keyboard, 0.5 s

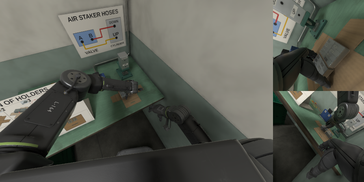R 118 588 225, 0 100 0, -71 0 71, 77, tips 13 -5 105, 18 84 106, 3 84 106, -10 84 102, -23 82 89. L -97 624 413, -23 97 -12, 45 0 -89, 77, tips 13 6 105, 18 -84 105, 3 -84 105, -11 -84 102, -23 -81 89. Base. Camera 640, 0 82 58, 100 0 0

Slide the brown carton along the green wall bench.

R> x1 L> d2 r40 s8 e3 x1
